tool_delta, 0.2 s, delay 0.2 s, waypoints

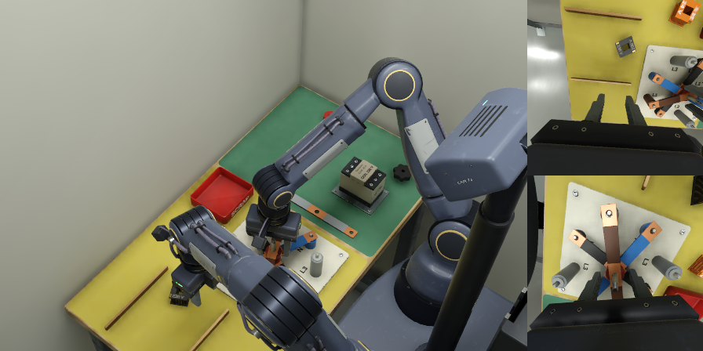R 15 1385 897, 1 100 0, -96 0 26, 51. L -128 1303 738, 1 100 0, 61 -1 79, 37. Base. Camera 1458, 0 78 62, 100 1 0

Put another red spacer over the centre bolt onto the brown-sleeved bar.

R481507440499500500501 L500499499 B501500501
